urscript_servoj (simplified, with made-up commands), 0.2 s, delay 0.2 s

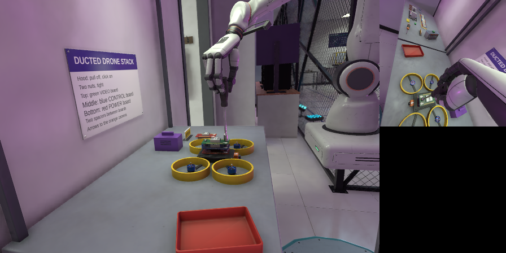R joints 8 -11 121 22 66 -99, 492 68 1143, 2 0 -100, 59 81 1, 26, tips 21 42 176, 34 88 178, 9 91 178, -14 61 79, -31 59 72. Torso joints 562. Base. Camera 383 887 1215, 28 -93 -25, -96 -27 -8
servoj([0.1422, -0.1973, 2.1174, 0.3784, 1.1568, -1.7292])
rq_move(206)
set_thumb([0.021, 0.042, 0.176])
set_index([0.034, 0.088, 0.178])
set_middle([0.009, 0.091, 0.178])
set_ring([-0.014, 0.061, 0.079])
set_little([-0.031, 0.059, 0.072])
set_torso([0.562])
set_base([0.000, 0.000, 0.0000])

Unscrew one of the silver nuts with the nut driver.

servoj([0.1442, 0.0727, 1.8397, 0.1308, 1.7037, -2.4712])
rq_move(234)
set_thumb([0.023, 0.059, 0.171])
set_index([0.032, 0.079, 0.176])
set_middle([0.009, 0.083, 0.175])
set_base([0.000, 0.000, 0.0001])
